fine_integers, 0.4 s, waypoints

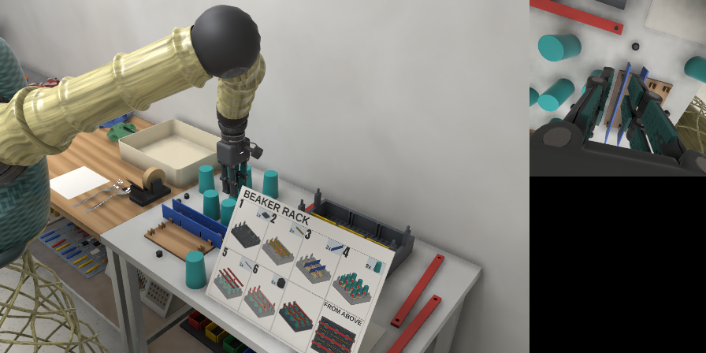R 628 -229 186, 1 -1 -100, -97 -23 -1, 22. Camera -37 -1252 926, 52 69 -50, 81 -59 2
62846,-22884,18580,-24592,19517,-175,2200

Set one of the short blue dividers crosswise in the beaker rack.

58299,-16944,17856,-24599,19515,-44,2200
